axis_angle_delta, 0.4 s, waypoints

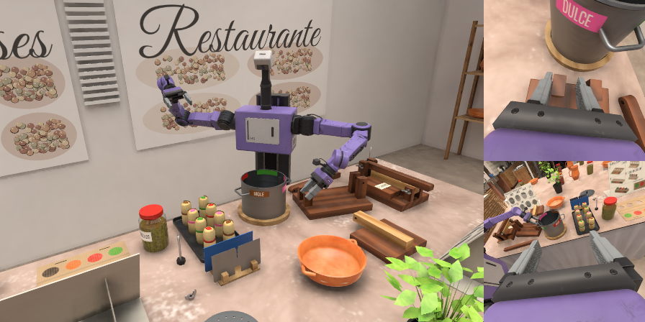R 417 -341 432, 56 72 -40, 75 -65 -11, 94. L 544 327 88, 38 -60 -71, -85 -52 -1, 46. Base. Camera 1828 514 752, -87 -33 -37, -34 94 -3

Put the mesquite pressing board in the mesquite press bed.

right position: 0.0 0.0 0.0
left position: -0.1 1.7 3.3; rotation: -0.03 0.05 1.00 1.7
base: 0.0 0.0 0.0
